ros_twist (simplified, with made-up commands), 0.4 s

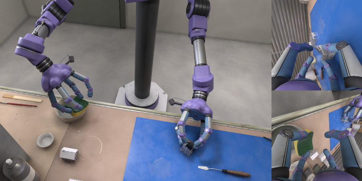R 646 -520 123, 44 47 -76, 88 -7 46, 84, tips 0 -54 179, 50 0 179, 0 50 179, -56 3 180. L 922 -134 64, 78 -54 -33, -59 -45 -67, 49, tips 0 38 178, 31 0 176, 0 -31 175, -37 -2 178. Camera 1225 -462 825, -62 20 -76, 29 96 2

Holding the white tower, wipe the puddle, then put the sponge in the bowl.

right_twist: {linear: {x: -0.059, y: -0.047, z: -0.004}, angular: {x: -0.06, y: 0.03, z: 0.08}}
right_gripper: {position: 0.081}
right_thumb: {thumb_x: 0.000, thumb_y: 0.000, thumb_z: 0.000}
right_index: {index_x: 0.000, index_y: 0.000, index_z: 0.000}
right_middle: {middle_x: 0.000, middle_y: 0.000, middle_z: 0.000}
right_ring: {ring_x: 0.000, ring_y: 0.000, ring_z: 0.000}
left_twist: {linear: {x: 0.000, y: 0.000, z: 0.000}, angular: {x: 0.00, y: 0.00, z: 0.00}}
left_gripper: {position: 0.045}
left_thumb: {thumb_x: 0.000, thumb_y: 0.000, thumb_z: 0.000}
left_index: {index_x: 0.000, index_y: 0.000, index_z: 0.000}
left_middle: {middle_x: 0.000, middle_y: 0.000, middle_z: 0.000}
left_ring: {ring_x: 0.000, ring_y: 0.000, ring_z: 0.000}
